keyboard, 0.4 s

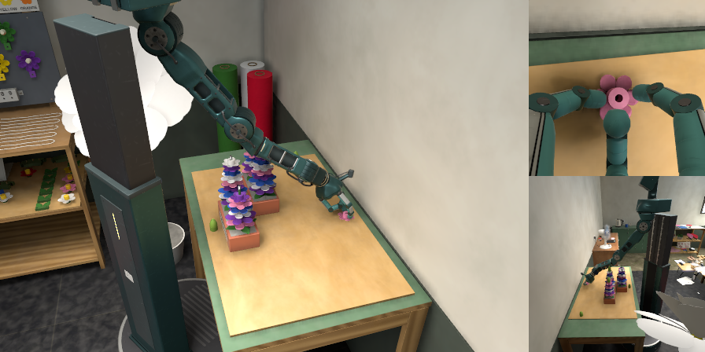R 267 958 1210, 49 85 -19, -35 0 -93, 32, tips 0 -22 145, 25 15 153, 19 -11 99. Base. Camera 1731, -1 55 84, 100 1 0

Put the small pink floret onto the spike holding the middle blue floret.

> x4 thumb 0 2 1 index -3 -2 1
